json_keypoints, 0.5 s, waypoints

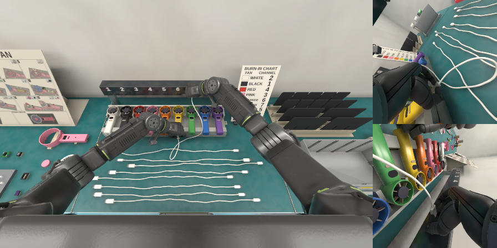R 678 -26 143, 65 2 -76, -8 100 -4, 13, tips 15 21 90, 15 57 91, 5 36 63, -8 34 56, -17 33 50. L 485 40 46, 19 -5 -98, -3 100 -6, 2, tips 18 -29 91, 15 -48 91, 5 -38 53, -8 -36 47, -18 -35 43. Base. Head 0 56. Camera 123 -1 695, 56 0 -83, 0 -100 0
{"right": {"points": [599.6, -28.9, 233.7, 679.2, -42.7, 143.5, 676.5, -9.7, 142.1], "thumb": [14.8, 21.0, 90.1], "index": [14.6, 57.3, 91.5], "middle": [5.2, 36.2, 62.6], "ring": [-8.1, 33.7, 55.7], "little": [-17.5, 32.8, 49.9]}, "left": {"points": [462.3, 46.1, 163.5, 485.1, 50.4, 45.3, 485.7, 28.7, 46.6], "thumb": [18.0, -28.6, 91.1], "index": [15.3, -48.4, 91.3], "middle": [5.5, -37.6, 52.9], "ring": [-8.2, -36.1, 47.0], "little": [-18.4, -35.2, 42.6]}, "base": [0.0, 0.0, 0.000], "head": [0.000, 0.976]}

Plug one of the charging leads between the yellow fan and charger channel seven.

{"right": {"points": [600.5, -28.2, 233.3, 680.0, -42.0, 142.9, 677.3, -9.1, 141.5], "thumb": [14.7, 21.1, 90.1], "index": [14.6, 57.4, 91.4], "middle": [5.2, 36.2, 62.3], "ring": [-8.1, 33.9, 54.8], "little": [-17.2, 32.7, 49.9]}, "left": {"points": [470.3, 43.2, 164.1, 493.8, 52.3, 46.4, 492.9, 32.4, 46.3], "thumb": [17.6, -48.9, 78.4], "index": [20.4, -28.9, 76.9], "middle": [5.4, -37.6, 52.8], "ring": [-8.3, -35.4, 47.3], "little": [-18.2, -35.2, 42.6]}, "base": [0.7, 0.0, 0.000], "head": [0.004, 0.964]}
